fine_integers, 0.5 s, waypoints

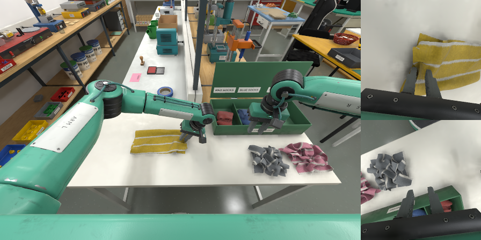R 460 -297 194, 0 0 -100, 17 99 0, 29. L 534 -19 24, 0 42 -91, -1 91 42, 18. Base. Head 0 49. Camera 134 -3 630, 66 0 -75, 0 -100 0
46001,-29683,19444,2699,31263,71,2887,53426,-1946,2441,-68,30613,6803,1828,0,0,0,-13,8488

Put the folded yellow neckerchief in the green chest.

45999,-29667,19448,2698,31262,68,2887,53404,-5405,2747,-64,30617,6810,1828,0,-15,-4,-13,8482
